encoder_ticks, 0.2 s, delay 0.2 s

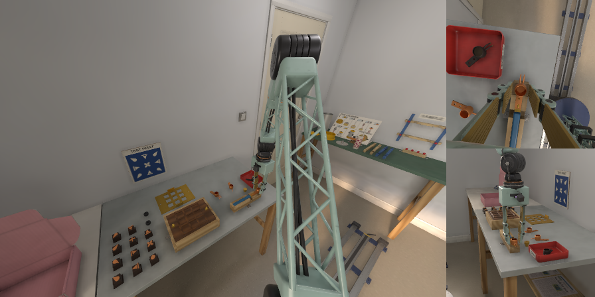R joints 41 42 114 0 24 -131, 564 -456 72, 0 0 -100, -100 -1 0, 44. Torso joints 145. Camera 56 161 801, 74 -48 -48, -54 -84 0
2510,2531,3342,2054,2321,554,44,145

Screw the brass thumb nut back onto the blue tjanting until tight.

2501,2514,3333,2053,2346,538,45,145
